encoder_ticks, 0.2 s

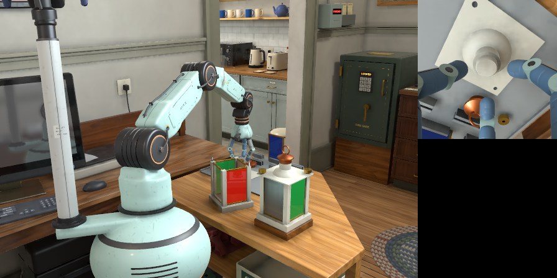R joints 41 54 61 6 59 -76, 471 -434 96, 0 0 -100, 85 53 0, 48, tips 0 -32 146, 28 16 147, -28 16 147. Torso joints 272. Base. Camera -1111 24 693, 94 -19 -30, -20 -98 -3
2519,2662,2737,2116,2724,1184,48,0,-32,146,28,16,147,-28,16,147,272,0,0,2048

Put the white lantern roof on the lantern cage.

2518,2682,2742,2117,2699,1183,48,0,-32,146,28,16,147,-28,16,147,272,0,0,2048
